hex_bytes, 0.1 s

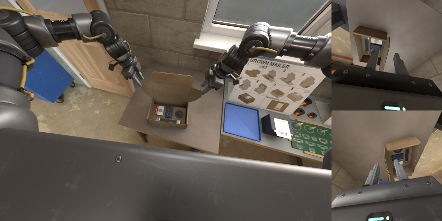R 202 498 394, -31 95 5, -15 1 -99, 40. L -141 498 445, 31 95 -4, 14 0 99, 39. Base. Camera 726, 0 89 47, 100 0 0

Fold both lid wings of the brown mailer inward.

8017FF88E800800800A367FF80488D800800800A42800800800
